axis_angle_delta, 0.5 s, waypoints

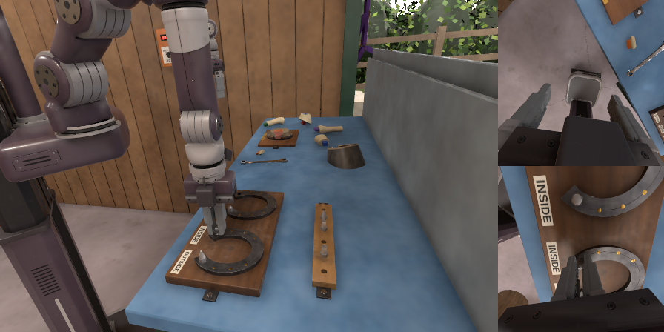R 236 -424 47, 0 1 -100, 79 -62 -1, 12. L 507 113 238, 0 0 -100, 0 -100 0, 94. Base. Camera 73 -873 390, 45 80 -40, 85 -52 -8

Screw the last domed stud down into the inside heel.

right position: 0.1 -0.1 0.0; rotation: 0.00 0.01 -1.00 67.8; gripper: 0.0
left position: 0.0 0.0 0.0; rotation: -0.83 -0.55 0.00 0.1
base: 0.0 0.0 0.0
